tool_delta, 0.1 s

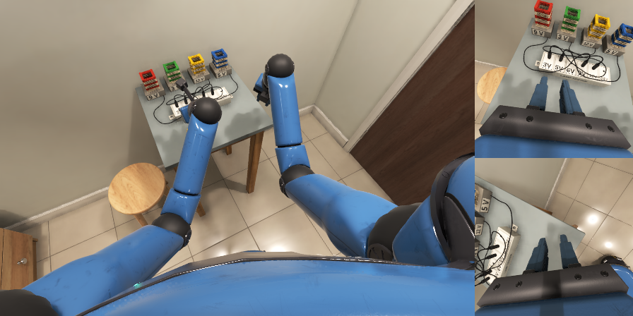R 101 595 608, -7 91 40, 87 25 -42, 26. L -165 572 535, -38 66 65, 86 0 51, 26. Camera 1501, 0 86 51, 100 0 0

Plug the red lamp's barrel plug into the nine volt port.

done
